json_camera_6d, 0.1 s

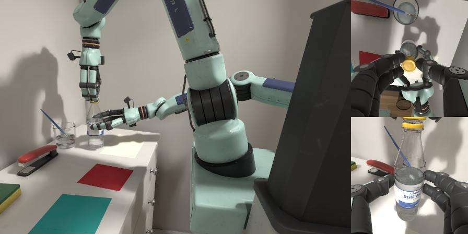R -327 25 766, -95 22 -20, -26 -30 92, 52, tips 0 -39 176, 15 36 177, -15 35 178. L -328 -87 729, -9 95 29, -11 -30 95, 21, tips 0 23 176, 15 -17 177, -15 -22 178. Camera 1237, 9 -95 -29
{"right": {"position": [-0.327, 0.025, 0.766], "rotation": [-0.145, -0.926, -0.349, -0.260, -0.304, 0.916], "gripper": 0.052, "thumb": [0.000, -0.039, 0.176], "index": [0.015, 0.036, 0.177], "middle": [-0.015, 0.035, 0.178]}, "left": {"position": [-0.328, -0.087, 0.729], "rotation": [-0.990, -0.051, -0.128, -0.107, -0.303, 0.947], "gripper": 0.021, "thumb": [0.000, 0.023, 0.176], "index": [0.015, -0.017, 0.177], "middle": [-0.015, -0.022, 0.178]}}

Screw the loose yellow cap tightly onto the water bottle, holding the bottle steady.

{"right": {"position": [-0.327, 0.026, 0.766], "rotation": [-0.146, -0.926, -0.349, -0.260, -0.305, 0.916], "gripper": 0.037, "thumb": [0.000, -0.017, 0.170], "index": [0.015, 0.020, 0.174], "middle": [-0.015, 0.019, 0.174]}, "left": {"position": [-0.327, -0.085, 0.731], "rotation": [-0.961, -0.158, 0.228, 0.264, -0.262, 0.928], "gripper": 0.006, "thumb": [0.000, 0.018, 0.175], "index": [0.015, -0.013, 0.176], "middle": [-0.015, -0.017, 0.177]}}
